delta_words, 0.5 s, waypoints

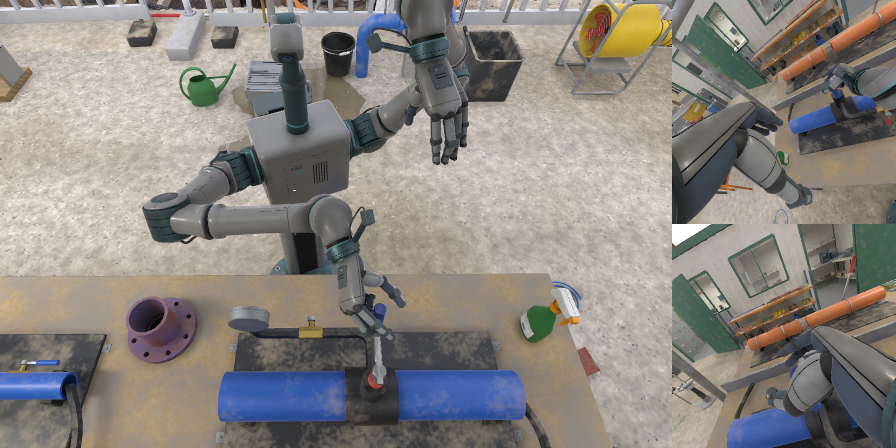R 103 649 240, 81 48 -35, -40 0 -92, 48, tips 16 19 122, 23 87 123, 7 76 122, -8 30 72, -18 30 63. L 163 479 517, 0 100 0, -37 0 93, 93, tips 15 10 122, 21 -103 119, 4 -105 123, -13 -106 119, -28 -102 98. Camera 1062, 0 83 56, 100 0 0

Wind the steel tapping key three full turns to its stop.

R left 53 up 62 away 44 tipaway 3 tipleft 7 open 4t499496500i500494500m500504500r499502507l500502508 L right 1
